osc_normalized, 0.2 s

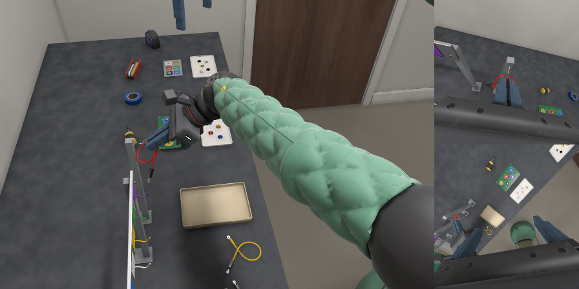R 895 147 481, 0 0 -100, 0 -100 0, 110. L 866 399 291, 66 40 -63, 54 -84 4, 5. Camera 452 869 908, 33 -62 -71, -88 -47 0

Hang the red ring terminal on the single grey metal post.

[0.000, 0.000, 0.000, 0.000, 0.000, 0.000, -1.00, 0.010, 0.004, -0.020, 0.038, -0.061, 0.001, 1.00]
